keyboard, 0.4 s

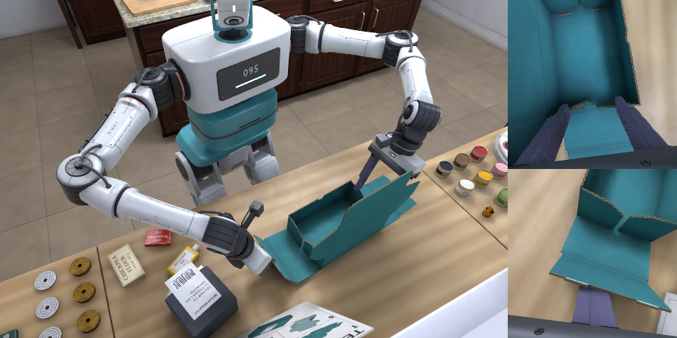R 29 806 395, 38 89 23, 66 -9 -74, 0. L 308 744 550, -26 95 -16, -53 0 85, 72. Base. Camera 826, -1 75 66, 100 1 0

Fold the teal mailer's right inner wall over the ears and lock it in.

R> d13 r35 w8 k6 q3 j8
